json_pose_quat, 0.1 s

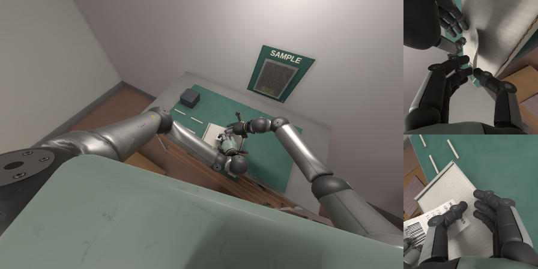R 590 -16 118, 24 56 -79, 75 -63 -22, 12, tips 0 -16 145, 23 14 147, 0 14 146, -23 11 145. L 482 4 168, 73 33 -60, -66 8 -75, 0, tips 0 13 140, 23 -11 147, 0 -2 144, -23 -11 147. Base. Head 16 60. Camera 118 18 826, 48 14 -86, 28 -96 0
{"right": {"position": [0.590, -0.016, 0.118], "rotation": [0.223, -0.872, -0.369, -0.232], "gripper": 0.012, "thumb": [0.000, -0.016, 0.145], "index": [0.023, 0.014, 0.147], "middle": [0.000, 0.014, 0.146], "ring": [-0.023, 0.011, 0.145]}, "left": {"position": [0.482, 0.004, 0.168], "rotation": [0.411, -0.656, 0.610, -0.170], "gripper": 0.000, "thumb": [0.000, 0.013, 0.140], "index": [0.023, -0.011, 0.147], "middle": [0.000, -0.002, 0.144], "ring": [-0.023, -0.011, 0.147]}, "base": [0.000, 0.000, 0.000], "head": [0.282, 1.041]}

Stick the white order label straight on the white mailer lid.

{"right": {"position": [0.591, -0.022, 0.128], "rotation": [0.222, -0.872, -0.369, -0.233], "thumb": [0.000, -0.015, 0.145], "ring": [-0.023, 0.028, 0.150]}, "left": {"position": [0.486, 0.003, 0.179], "rotation": [0.414, -0.655, 0.608, -0.172], "thumb": [0.000, 0.011, 0.139], "middle": [0.000, 0.000, 0.143]}}
